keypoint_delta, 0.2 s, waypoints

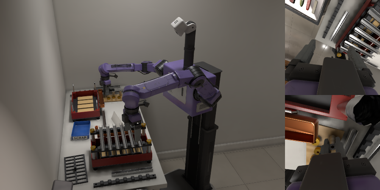R -298 1055 2067, 0 100 -1, -55 1 84, 19. L -56 813 1163, 0 100 0, -49 0 87, 94. Base. Camera 1975, 0 46 89, 100 1 0

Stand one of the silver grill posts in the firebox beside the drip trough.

R500443500498500504503499497 L500500500 B500500500
